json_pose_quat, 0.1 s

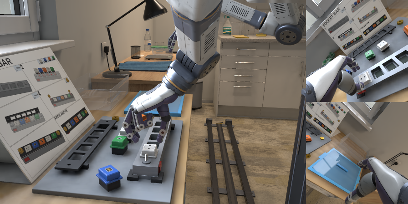R 309 -410 236, 0 0 -100, 100 0 0, 96, tips 15 -12 123, 21 106 124, 4 106 125, -13 107 122, -28 104 102. L 372 196 93, 2 1 -100, -100 -3 -2, 41, tips 15 -19 124, 23 -75 125, 6 -75 125, -10 -42 58, -22 -41 53. Base. Camera 275 823 368, 13 -95 -28, -99 -14 0
{"right": {"position": [0.309, -0.410, 0.236], "rotation": [0.000, 0.707, 0.707, 0.000], "gripper": 0.096, "thumb": [0.015, -0.012, 0.123], "index": [0.021, 0.106, 0.124], "middle": [0.004, 0.106, 0.125], "ring": [-0.013, 0.107, 0.122], "little": [-0.028, 0.104, 0.102]}, "left": {"position": [0.372, 0.196, 0.093], "rotation": [0.011, -0.716, 0.698, -0.003], "gripper": 0.041, "thumb": [0.015, -0.019, 0.124], "index": [0.023, -0.075, 0.125], "middle": [0.006, -0.075, 0.125], "ring": [-0.010, -0.042, 0.058], "little": [-0.022, -0.041, 0.053]}, "base": [0.000, 0.000, 0.000]}

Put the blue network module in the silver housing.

{"left": {"position": [0.385, 0.213, 0.106], "rotation": [0.007, -0.767, 0.642, -0.001], "gripper": 0.044, "thumb": [0.015, -0.017, 0.124], "index": [0.023, -0.077, 0.125], "middle": [0.006, -0.077, 0.125], "ring": [-0.010, -0.040, 0.064], "little": [-0.021, -0.040, 0.057]}}
